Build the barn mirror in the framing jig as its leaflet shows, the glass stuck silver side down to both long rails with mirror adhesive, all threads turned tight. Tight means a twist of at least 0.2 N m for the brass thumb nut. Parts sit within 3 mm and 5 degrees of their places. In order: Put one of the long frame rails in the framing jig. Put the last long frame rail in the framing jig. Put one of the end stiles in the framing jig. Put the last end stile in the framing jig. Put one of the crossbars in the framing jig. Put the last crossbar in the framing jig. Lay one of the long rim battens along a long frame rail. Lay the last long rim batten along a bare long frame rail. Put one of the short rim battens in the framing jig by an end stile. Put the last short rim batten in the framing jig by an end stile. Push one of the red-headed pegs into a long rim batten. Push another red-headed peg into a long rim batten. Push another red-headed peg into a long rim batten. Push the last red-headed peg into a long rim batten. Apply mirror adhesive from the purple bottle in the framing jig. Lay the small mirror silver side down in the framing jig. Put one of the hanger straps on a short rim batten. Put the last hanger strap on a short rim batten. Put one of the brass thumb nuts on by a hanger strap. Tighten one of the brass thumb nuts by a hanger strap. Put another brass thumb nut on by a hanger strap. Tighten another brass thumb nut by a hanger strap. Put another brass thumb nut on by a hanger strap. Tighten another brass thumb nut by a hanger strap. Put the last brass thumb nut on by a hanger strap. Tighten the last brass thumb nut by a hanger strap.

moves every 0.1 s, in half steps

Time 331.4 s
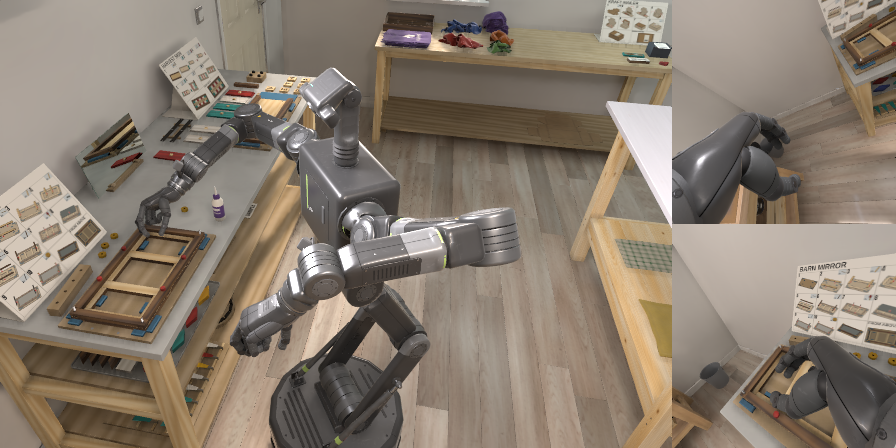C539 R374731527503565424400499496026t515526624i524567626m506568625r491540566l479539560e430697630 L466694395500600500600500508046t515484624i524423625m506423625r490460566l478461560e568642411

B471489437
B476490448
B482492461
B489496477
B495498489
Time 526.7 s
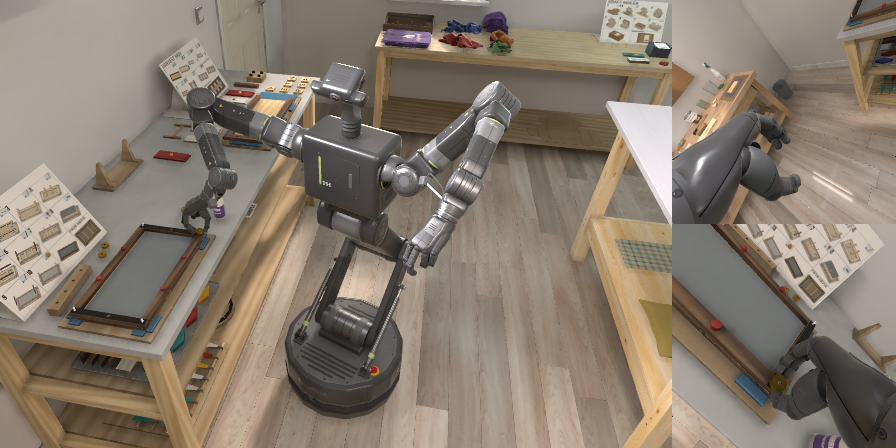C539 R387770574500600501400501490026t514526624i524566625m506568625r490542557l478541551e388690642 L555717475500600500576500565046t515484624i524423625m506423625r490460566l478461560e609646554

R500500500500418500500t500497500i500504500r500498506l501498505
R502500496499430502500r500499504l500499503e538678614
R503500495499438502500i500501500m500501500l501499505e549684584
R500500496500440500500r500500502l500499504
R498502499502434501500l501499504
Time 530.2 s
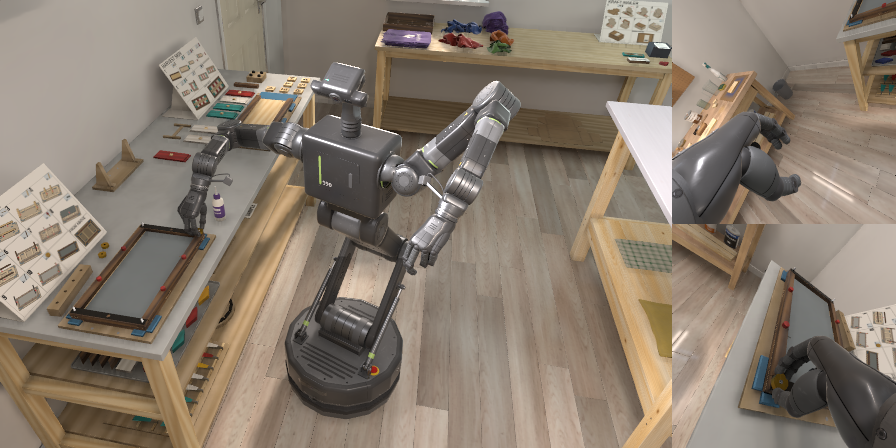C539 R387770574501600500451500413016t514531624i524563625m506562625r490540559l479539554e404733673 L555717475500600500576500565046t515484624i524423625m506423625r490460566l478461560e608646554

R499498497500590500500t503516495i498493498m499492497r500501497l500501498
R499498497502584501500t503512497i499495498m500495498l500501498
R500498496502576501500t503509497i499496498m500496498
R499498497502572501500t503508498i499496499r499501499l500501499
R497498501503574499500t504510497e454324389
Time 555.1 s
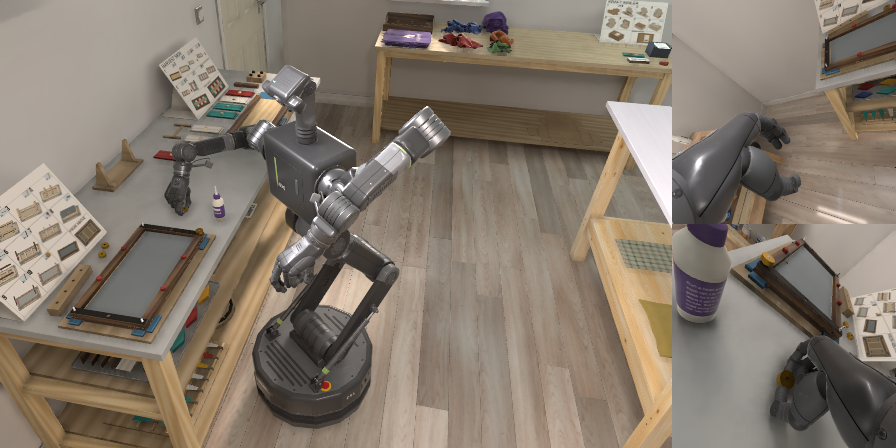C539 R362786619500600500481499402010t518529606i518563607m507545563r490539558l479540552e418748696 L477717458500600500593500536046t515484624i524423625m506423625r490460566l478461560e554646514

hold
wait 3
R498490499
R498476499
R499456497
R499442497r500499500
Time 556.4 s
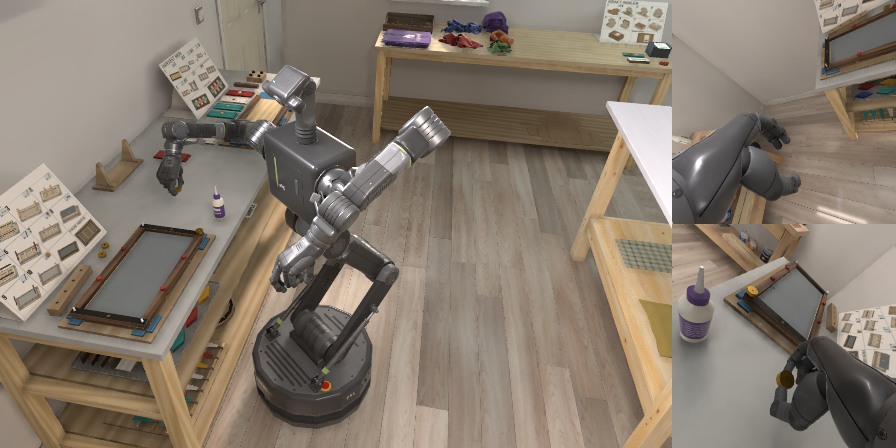C539 R359764620500600500488500401010t518529607i518564608m507545563r490538558l479540552e409741696 L477717458500600500593500536046t515484624i524423625m506423625r490460566l478461560e554646514

R453474507500466500500
R451488506500464500500
R450490508500464500500
R452490509500464500500
R453490507500466500500
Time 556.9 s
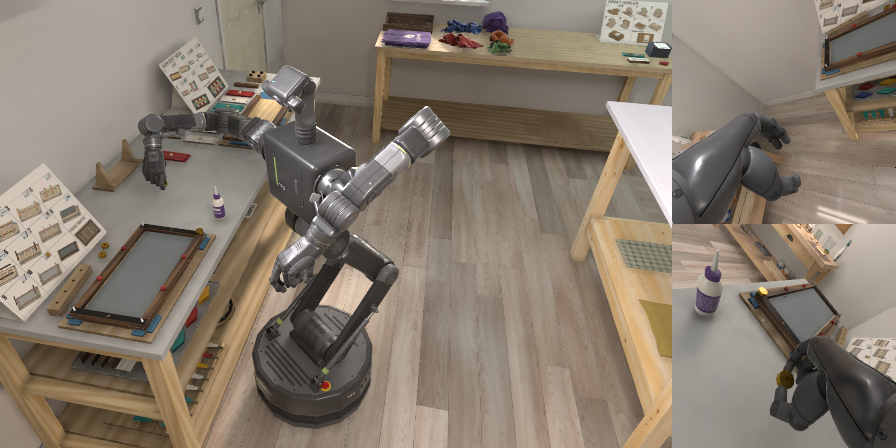C539 R345759623500600499523499403010t518529607i518564609m507545563r490538558l479540552e396728693 L477717458500600500593500536046t515484624i524423625m506423625r490460566l478461560e554646514

R453490507500464500500
R453490507500466500500
R460492506499472502500
R472494505499480502500
R486496502
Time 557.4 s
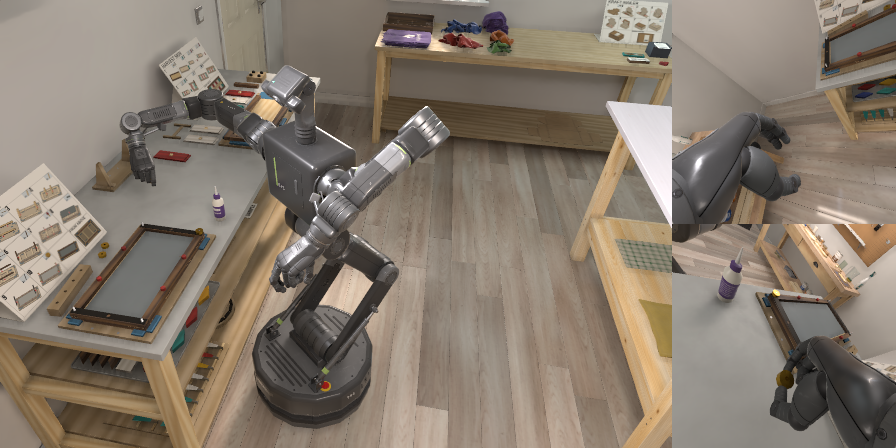C539 R336758625500600498545499411010t518529607i518564609m507545563r490538558l479540552e385709686 L477717458500600500593500536046t515484624i524423625m506423625r490460566l478461560e554646514

R496496500502496501500
hold
hold
R500500496
hold
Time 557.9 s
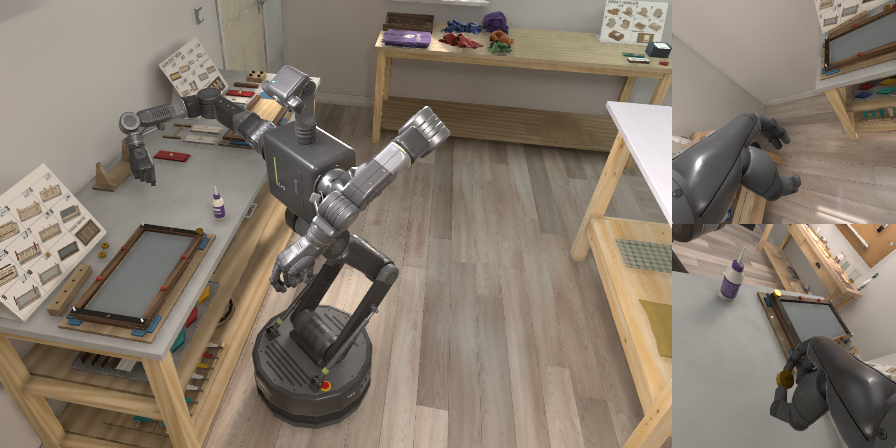C539 R335758625500600499547499412010t518529607i518564609m507545563r490538558l479540552e385707686 L477717458500600500593500536046t515484624i524423625m506423625r490460566l478461560e554646514

B501501503
B503505511
B507511524
B511517537
B514522548
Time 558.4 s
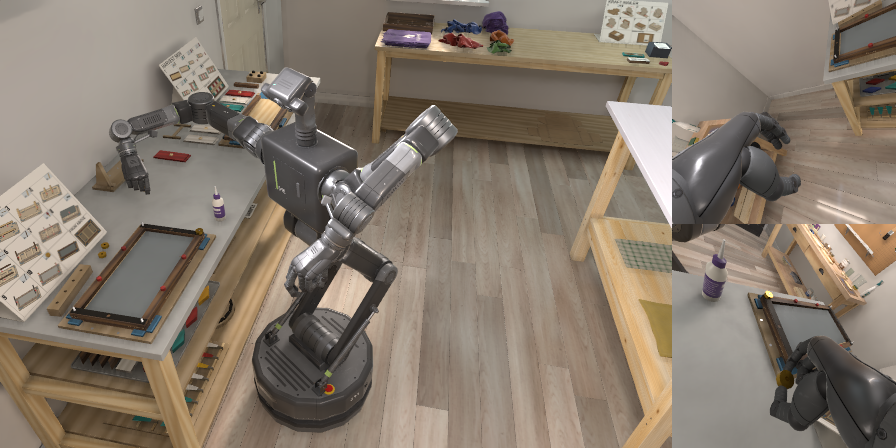C539 R333758607500600499554499416010t518529607i518564609m507545563r490538558l479540552e379707674 L488717452500600500590500544046t515484624i524423625m506423625r490460566l478461560e559646514

B516527557
B518531566
B519535573
B520536576
B520537579
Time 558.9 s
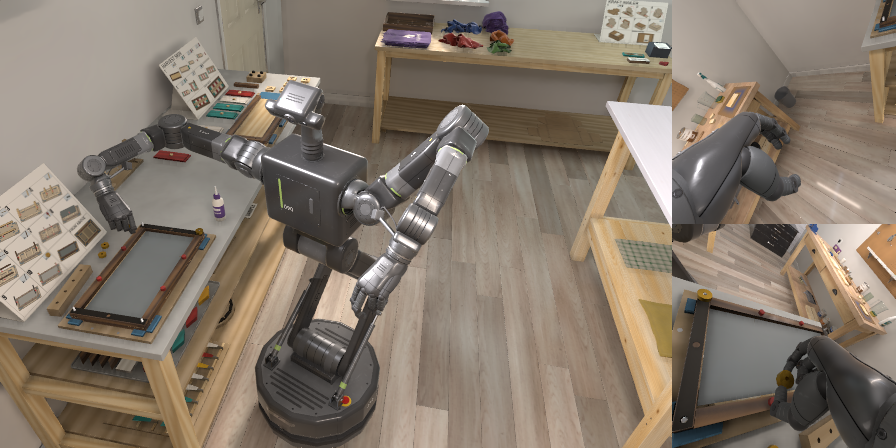C539 R336758556500600499572499430010t518529607i518564609m507545563r490538558l479540552e365707629 L522717440500600500578500563046t515484624i524423625m506423625r490460566l478461560e579646517

B521537579
B520536577
B519534572
B517530565
B515526557
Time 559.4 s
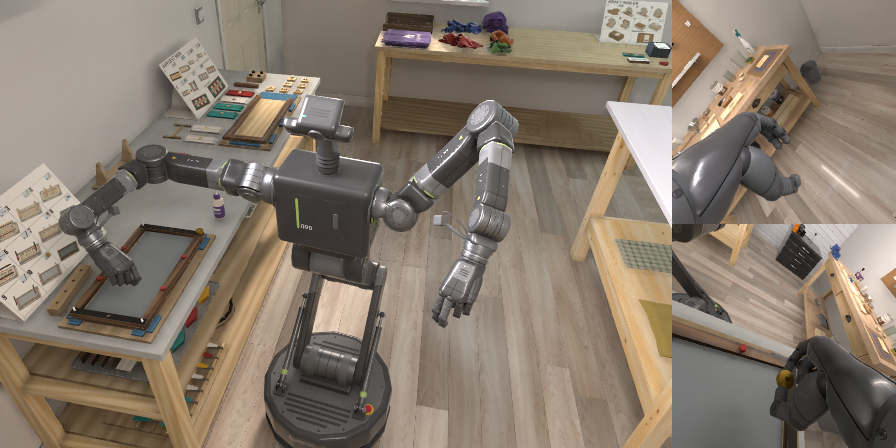C539 R357758493500600499589500454010t518529607i518564609m507545563r490538558l479540552e362707575 L568717436499600500556500583046t515484624i524423625m506423625r490460566l478461560e599646526

B513521546
R498498504498500499500 B510516535
B507511523
B503505510
hold
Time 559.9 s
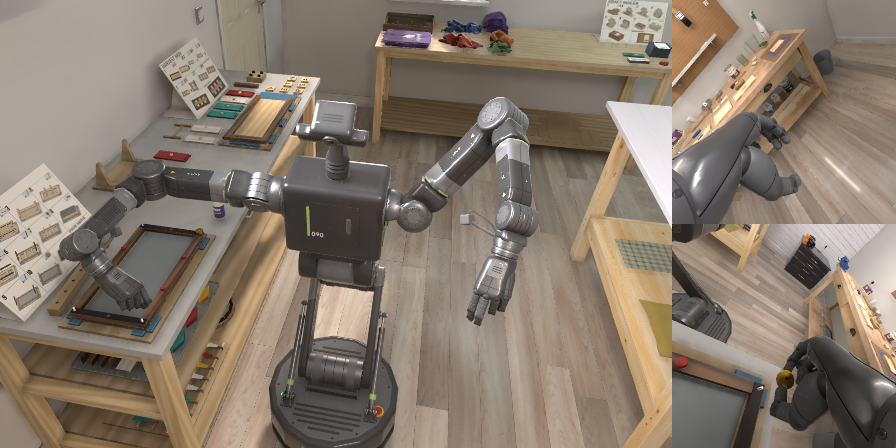C539 R368757474500600499593499463010t518529607i518564609m507545563r490538558l479540552e366707553 L584717437499600500548500588046t515484624i524423625m506423625r490460566l478461560e606646531

hold
hold
hold
hold
R506504496
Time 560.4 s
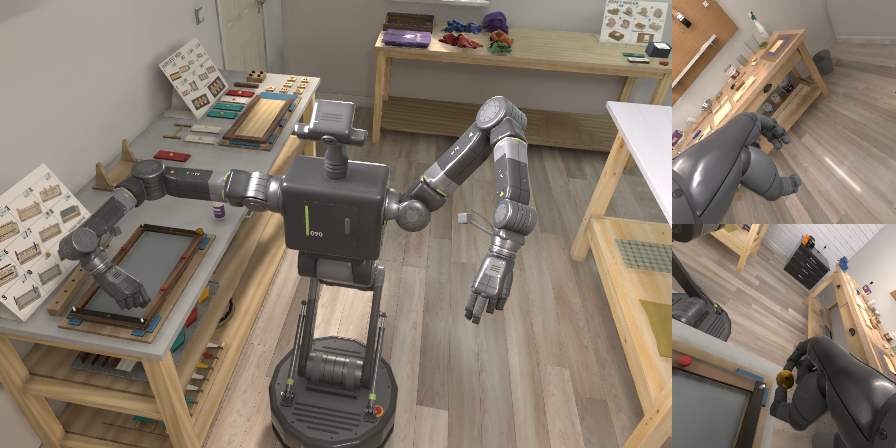C539 R367758475501600499593499462010t518529607i518564609m507545563r490538558l479540552e366707554 L583717438500600500548500588046t515484624i524423625m506423625r490460566l478461560e606646531

R508512497
R505528498
R503540499
R501538498
R501526498
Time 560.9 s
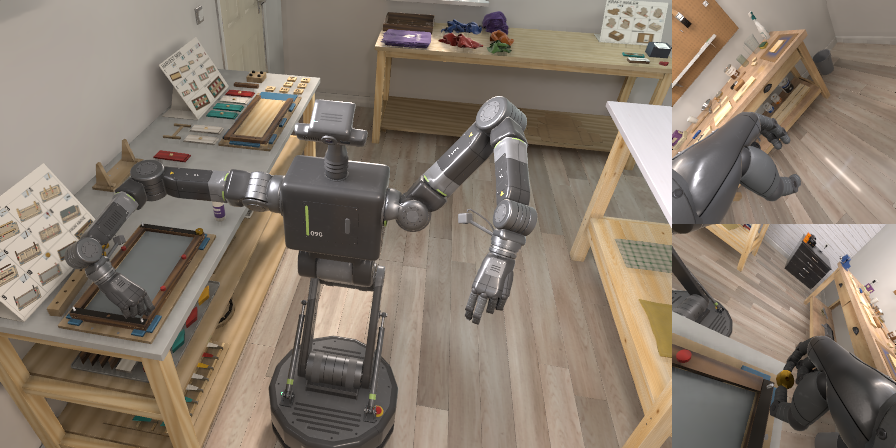C539 R368766475501600499593499463010t518529606i518564609m507545563r490538558l479540552e366708553 L583717438500600500548500588046t515484624i524423625m506423625r490460566l478461560e606646531

R501512498
hold
hold
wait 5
R503500499501500498500
R501504498
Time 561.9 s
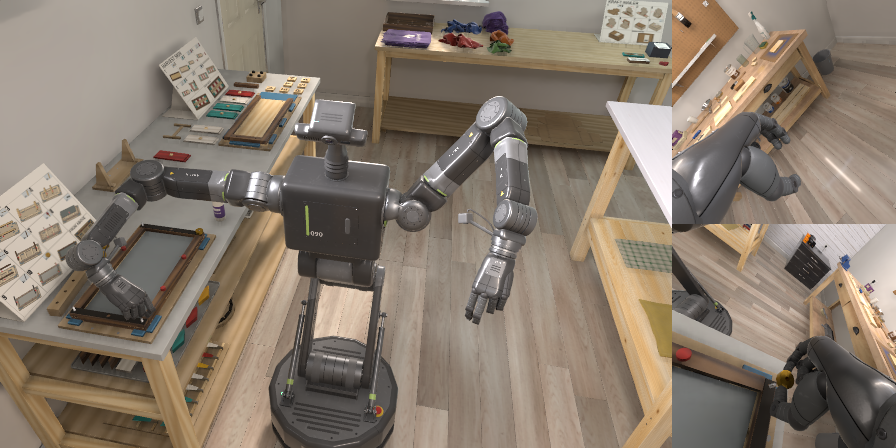C539 R368767475502600499593498462010t518529606i518564609m507545563r490538558l479540552e366708553 L583717438500600500548500588046t515484624i524423625m506423625r490460566l478461560e606646531

R501508498498500499500
R501510498498500499500
R501510498499500497500
R501510498499500497500
R501510498
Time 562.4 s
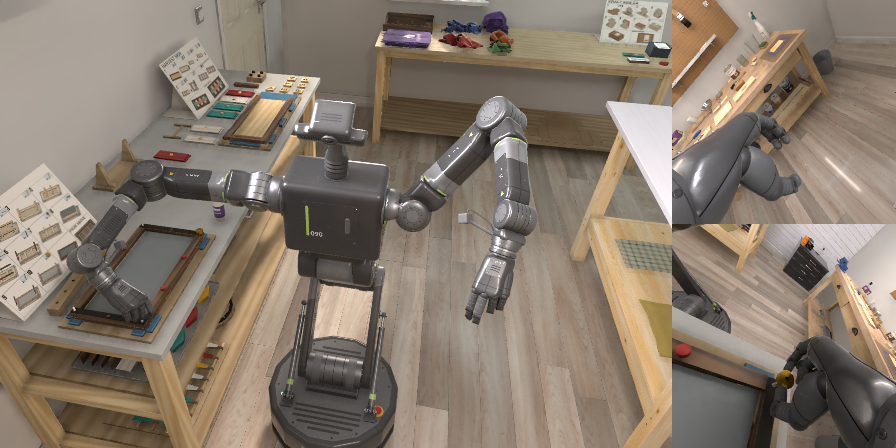C539 R368770475503600497593496463010t518529606i518564609m507545563r490538558l479540552e366708553 L583717438500600500548500588046t515484624i524423625m506423625r490460566l478461560e606646531

R501510498498500499500
R501508498
R501508498
R501508498
R501510498
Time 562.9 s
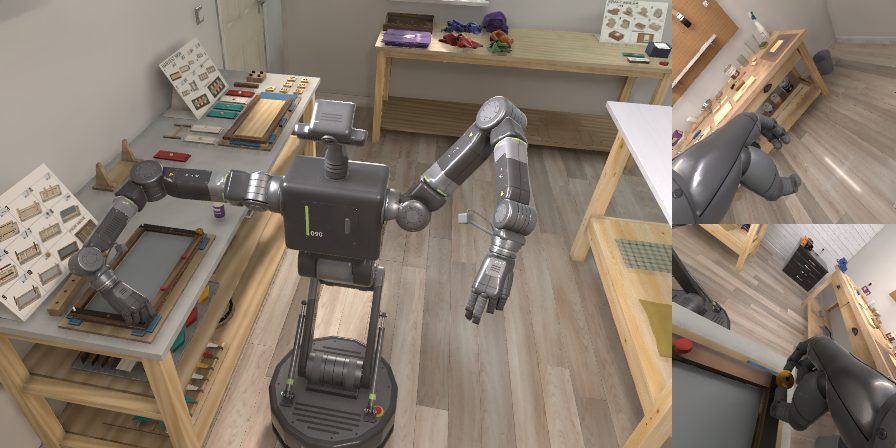C539 R368773475504600497593495463010t518529606i518564609m507545563r490538558l479540552e366708552 L583717438500600500548500588046t515484624i524423625m506423625r490460566l478461560e606646531

R501510498
R501510498
R501506498
hold
hold
R503502497501510498500
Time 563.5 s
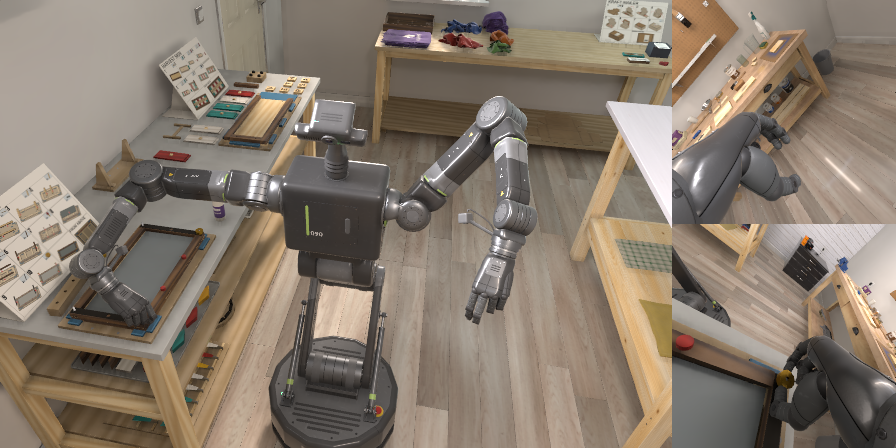C539 R368774475503600496593496463010t518529606i518564608m507545563r490538558l479540552e365707552 L583717438500600500548500588046t515484624i524423625m506423625r490460566l478461560e606646531

R503502499501526498500
R503502499503558499500e514592570
R503502497503586497500
R503500497503602497500
R503500497503606497500i500497499e538570575
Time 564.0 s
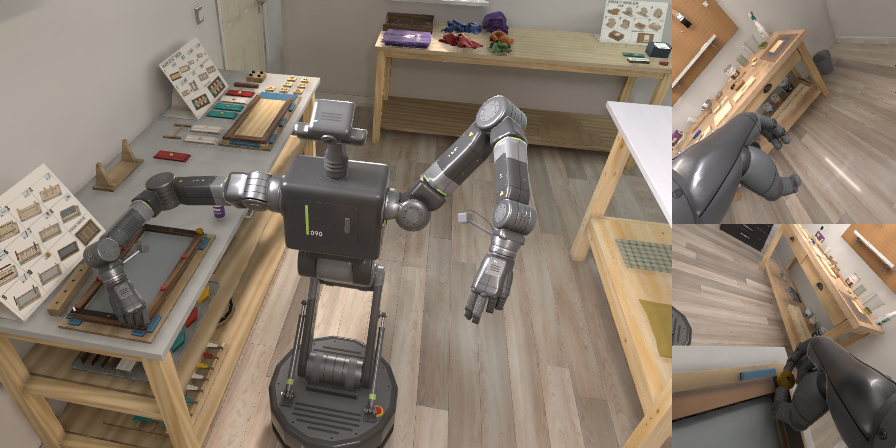C539 R368775476504600497558495418010t517529606i518563608m507545563r490538558l479540552e370728568 L582717438500600500548500588046t515484624i524423625m506423625r490460566l478461560e606646531

R503500497503602497500
R504500495502596496500
R504500495502592496500t501501499e520524529
R504500495503592497500
R504500495503594497500
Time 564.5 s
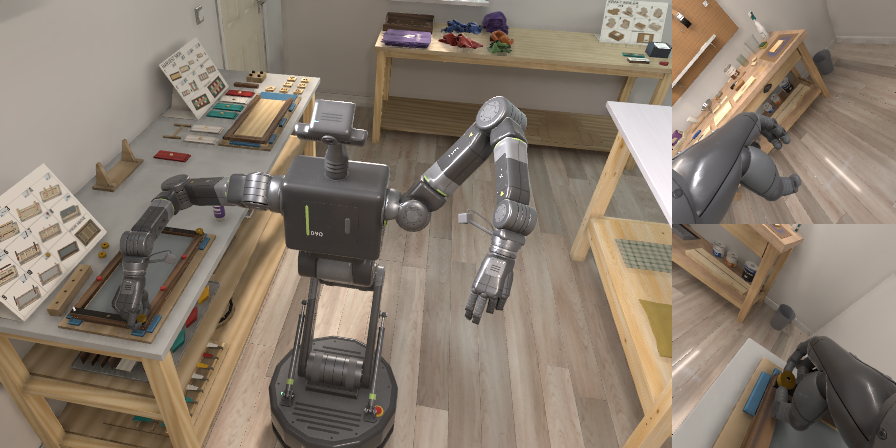C539 R368775476504600497474498403010t517529606i518563608m507545563r490538558l479540552e376736578 L583717438500600500548500588046t515484624i524423625m506423625r490460566l478461560e606646530

R505500494503596499500
R505500494503600497500
R503498493503598497500
R503498493505594498500e453400410
R503498495505590498500
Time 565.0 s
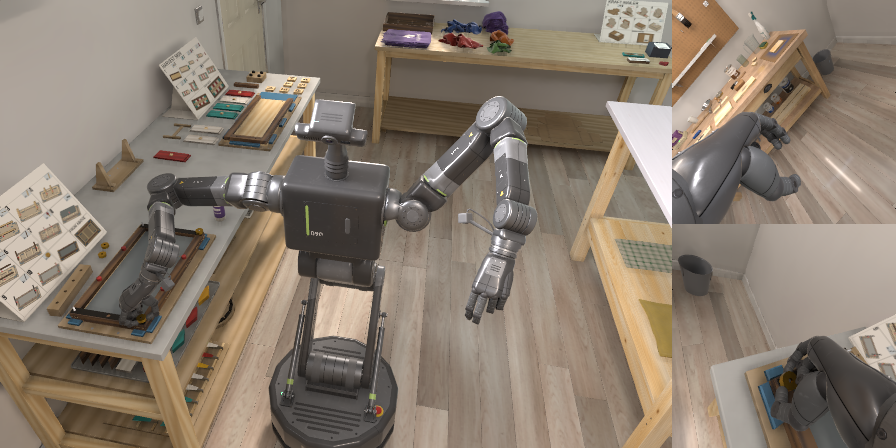C539 R368775475505600496410502457010t517529606i518564608m507545563r490538558l479540552e369725564 L583717438500600500548500588046t515484624i524423625m506423625r490460566l478461560e606646530

R499498497504584500500
R497496501504582500500
R501496503505588498500
R502496501504598495500
R502498501503578497500
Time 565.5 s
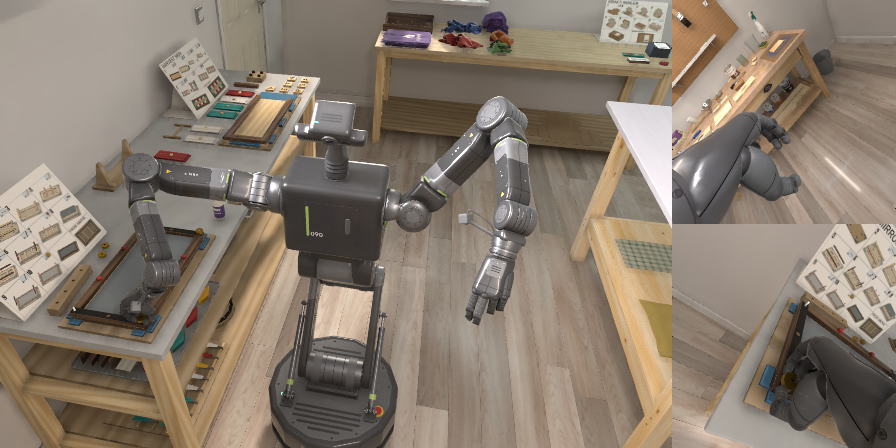C539 R368775475503600496404504527009t518530606i518563608m507545563r490538558l479540552e368692535 L583717438500600500548500588046t515484624i524423625m506423625r490460566l478461560e606646531

R504498500503538499500
Ri500499500
hold
hold
Rt499494502i499506499m500499511r500503507l500499508
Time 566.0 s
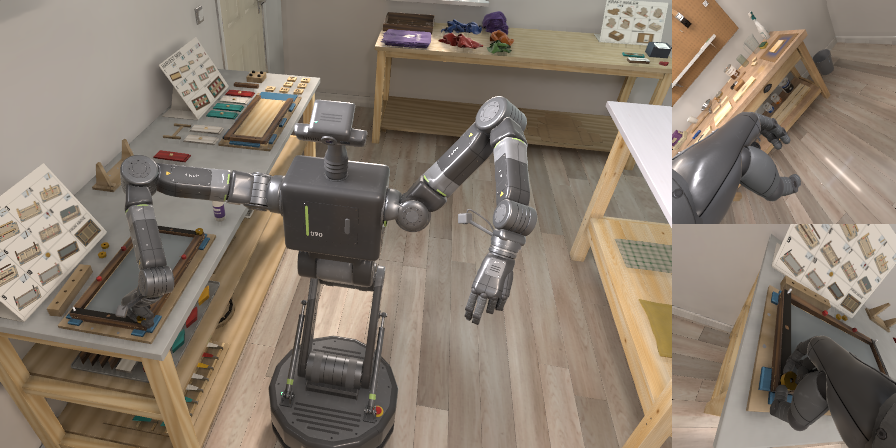C539 R368775475503600497414504551009t518530605i518564608m507545563r490538558l479540552e369690530 L583717438500600500548500588046t515484624i524423625m506423625r490460566l478461560e606646531

Rt498490502i498512498
Ri498512499m500499507r500502505
Rt499496500i499506500m500500502r500500502
R498498499t500499499i500500501
Ri500498500
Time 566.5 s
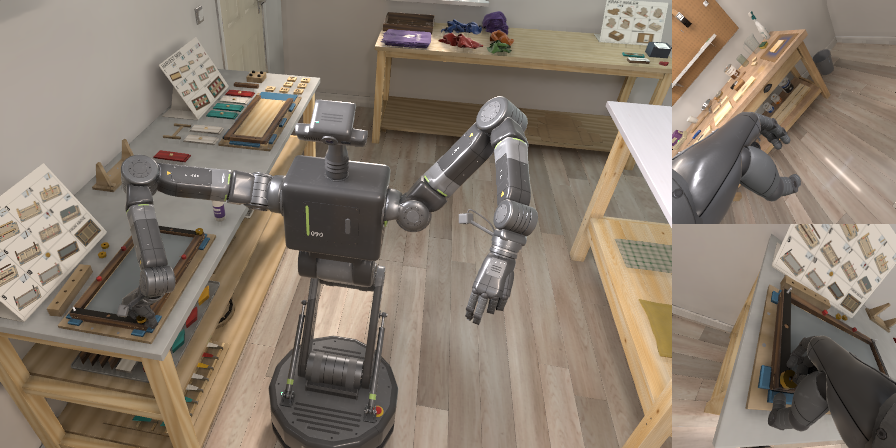C539 R368775475503600497414504551024t516520607i516576608m507543574r490540565l478539560e369690530 L583717438500600500548500588046t515484624i524423625m506423625r490460566l478461560e606646531

Ri500498500
R501498498
R501496498
R502492501
R501488503
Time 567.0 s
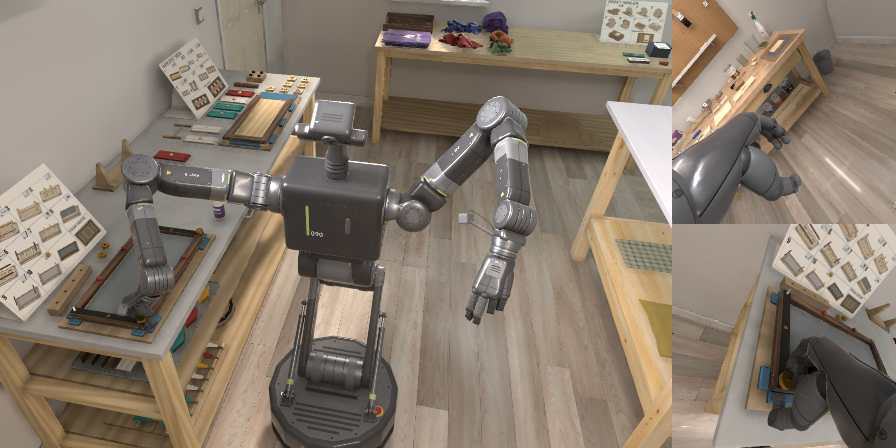C539 R368774475503600497414504551023t517520606i516574607m507543574r490540566l478539560e369690531 L583717438500600500548500588046t515484624i524423625m506423625r490460566l478461560e606646531

R500484504e496506514
R500482504
R500480504
R501482503
R501486503
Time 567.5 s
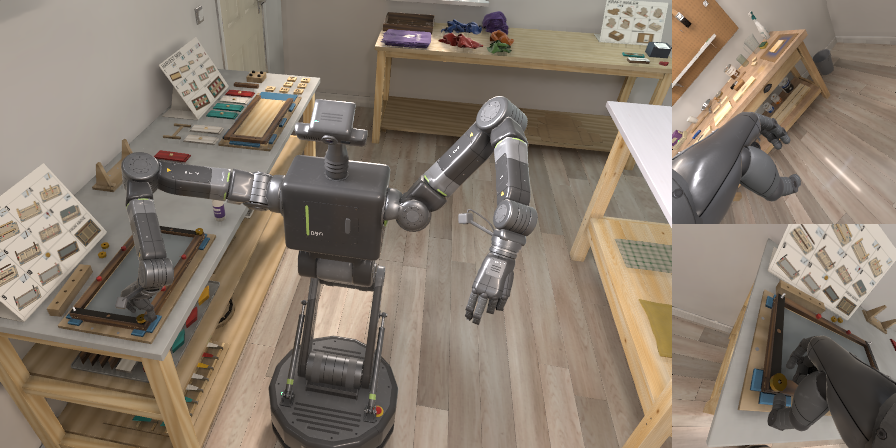C539 R368770477503600497414504551023t517520606i516574607m507543574r490540566l478539560e368691534 L583717438500600500548500588046t515484624i524423625m506423625r490460566l478461560e606646531

R500492500500502500500
R500496500
hold
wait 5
R498500499
hold
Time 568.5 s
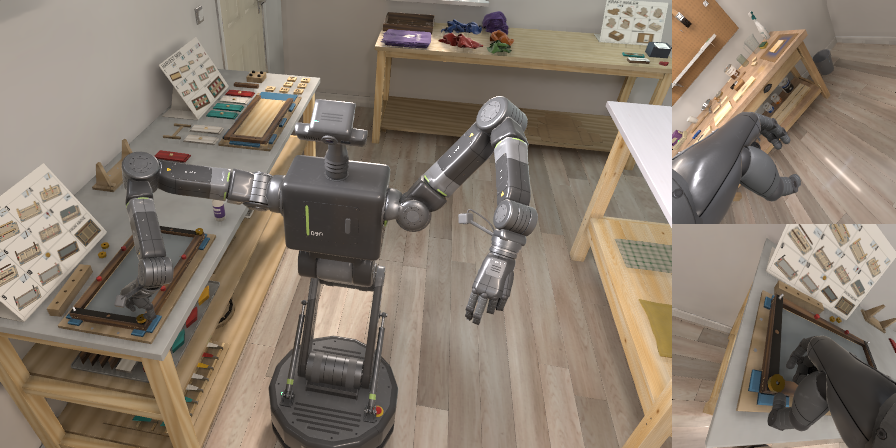C539 R368769477503600497414504551023t517520606i516574607m507543574r490540566l478539560e368691535 L583717438500600500548500588046t515484624i524423625m506423625r490460566l478461560e606646531

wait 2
Rt500500501i500501502m500500501
Rt501496509i500507511m499501512
Rt501485516i501519517m498515535
Rt500474515i505526513m499538546
Rt501475507i506518505m501557534
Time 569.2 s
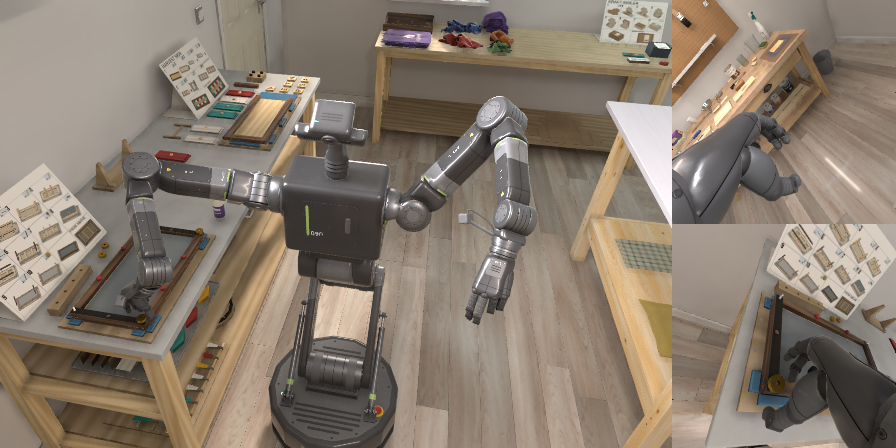C539 R368769477503600496414504551070t517499624i519600626m505569619r490540566l478539560e368691535 L583717438500600500548500588046t515484624i524423625m506423625r490460566l478461560e606646531

Rt498484500i506507500m502545514
Ri503504499m501526502
Rt498497499
Rm500504499
R501500498500492500500t500510501i500493501m500495499
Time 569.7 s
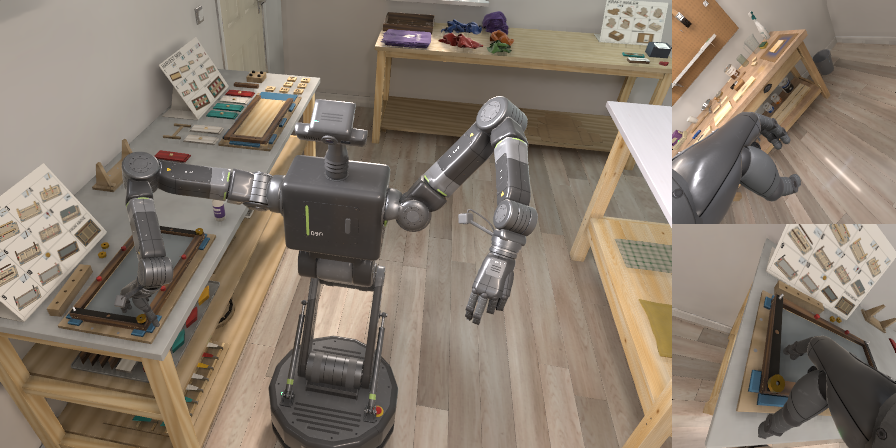C539 R368769477503600497414504551096t515488623i523605624m506606625r490540566l478539560e368691535 L583717438500600500548500588046t515484624i524423625m506423625r490460566l478461560e606646531

R501500498500476500500t500516501i500488501m500488499
R501498498499452502500t500515501i500488500m500488500
R500498500497426503500t499513500i500489499m500487500
R500498500497410503500t499514500i500488500m500487500
R503500499497410503500t500514500i500487500m500488500
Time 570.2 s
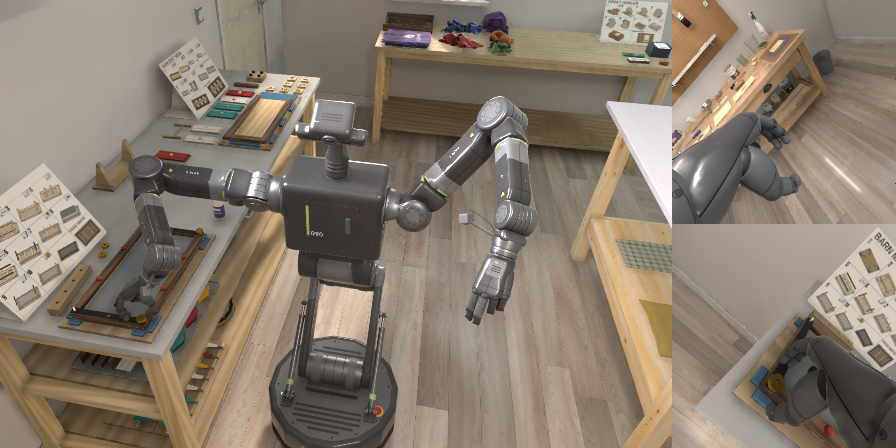C539 R368769477504600497400504503061t515510624i523586625m506587625r490540566l478539560e366703551 L583717438499600500548500588046t515484624i524423625m506423625r490460566l478461560e606646531

R503500497497416503500t500512500i500487500m500488500e520676600
R503502497497414503500t500508500i500488500m500488500
R497500501497410505500t500502500i500496500m500494500
R498500499497404505500t500502500i500497500m500495500e546578567
R500500500497400505500m500499500
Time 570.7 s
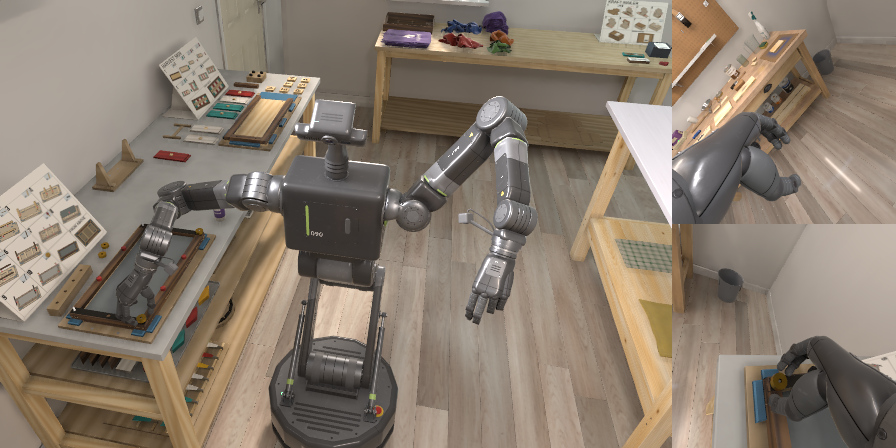C539 R368769477504600497436500423034t515522624i523571625m506572625r490540566l478539560e375738572 L583717438500600500548500588046t515484624i524423625m506423625r490460566l478461560e606646531

R500500500496398505500m500498500
R498498499496400505500t500503500i500499500
R499500497497400503500t501500500i500501500m500501500
R500498496497398503500t501504499i500498500m500498500l501500499
R500498496497398503500t500499500i500499500m500499500l501500500
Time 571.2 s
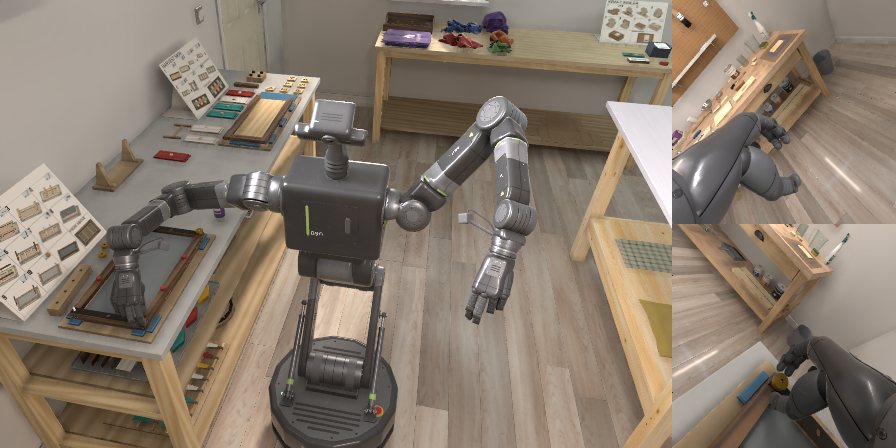C539 R368769477503600497522497402029t516525624i523570625m506570625r490540566l479539559e376739575 L583717438500600500548500588046t515484624i524423625m506423625r490460566l478461560e606646530

R501498498496394505500
R501498498497394503500
R501498498497398503500e460412433
R501498498497404503500
R501498498497434503500
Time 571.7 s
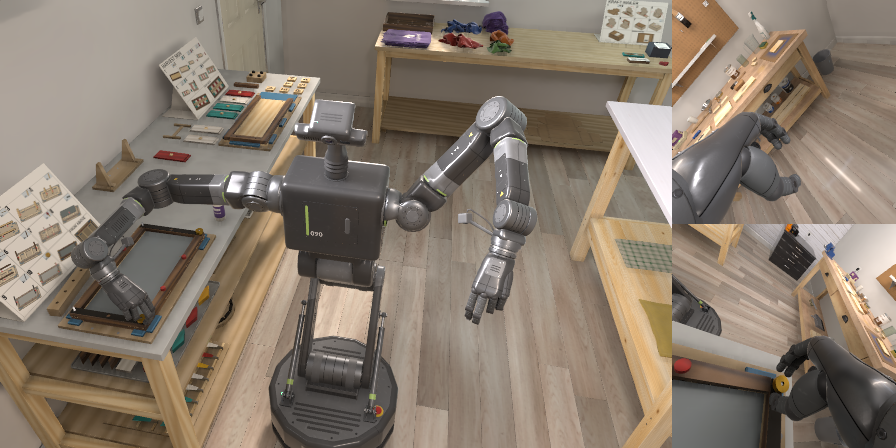C539 R368769477503600497590496457031t515523624i523569625m506570625r490540566l479539559e367719559 L583717438500600500548500588046t515484624i524423625m506423625r490460566l478461560e606646531

R499496497497470501500
R503500499500492500500
hold
Rt500501500
R502502496504502502500t500505500i500496500m500496500
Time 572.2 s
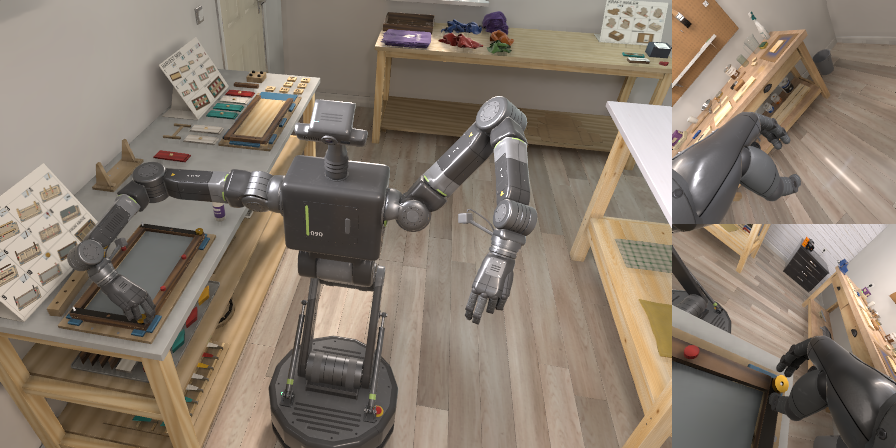C539 R368769477503600497593496463030t515524624i523569625m506570625r490540566l479539559e366711556 L583717438500600500548500588046t515484624i524423625m506423625r490460566l478461560e606646531

R501504494506506505500
R501502494506510505500t500505500i500496500m500495500
R500500496504516502500t500504500i500496500m500496500
R502500496502536501500t501510498i500496499m500496499l500500499e509578537
R503500497500564500500t502522492i499490497m500491496r500500497l500500498e522616558
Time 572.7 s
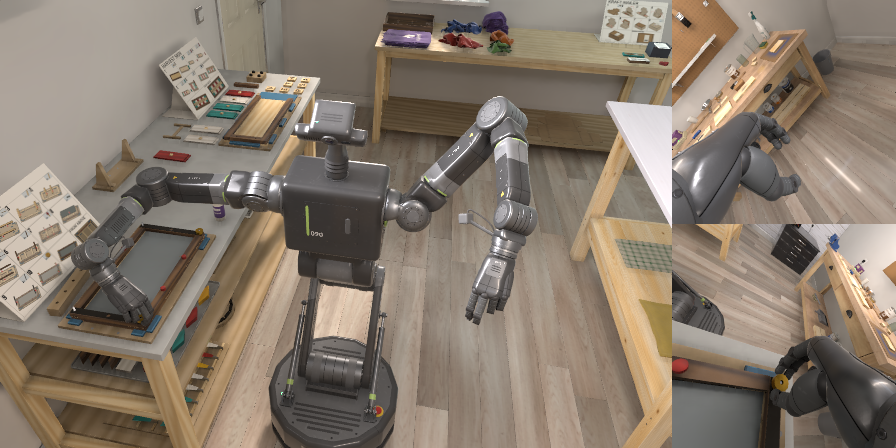C539 R368770476500600500583500444019t515530624i524563625m506564625r490540565l479539559e366716558 L583717438500600500548500588046t515484624i524423625m506423625r490460566l478461560e606646531

R501500498500584500500t503532486i498486495m499486493l500500497
R500498500500598500500t503528488i498489496m499488494r500500497
R501498498499606502500t503527489i498487496m499486494r500500497l501501497
R502498496500608500500t503525490r500500497
R500498496500606500500t503523491i498488496m500487495r500500497l501501498e526538530
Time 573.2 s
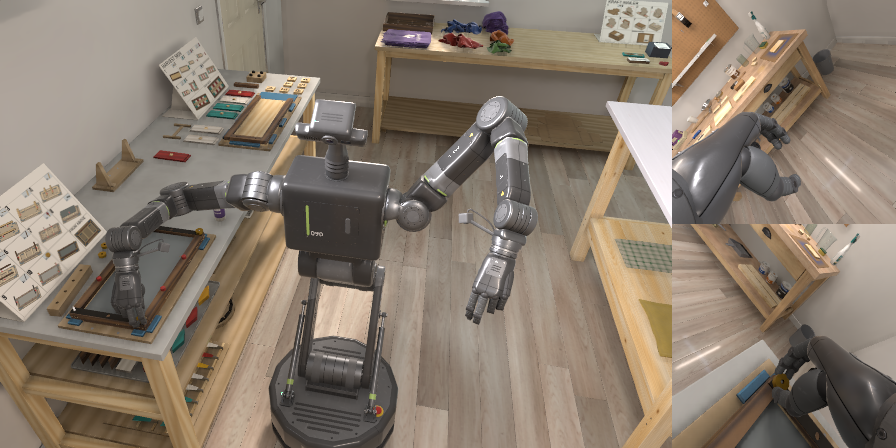C539 R368770477501600500507500400016t515532624i524563625m505564625r490540560l479540555e375739573 L583717438500600500548500588046t515484624i524423625m506423625r490460566l478461560e606646531

R499498497500604500500t503521493i498490497m500488496r500501497l500500498e520536509
R499498497502604501500t502517494i499492497m500490496l500500498
R499498497502606501500t502515495m500491496r500501498l500500498
R499498497500604500500t501513496i499493498m500492497l500501498
R498498499500590500500r499501498
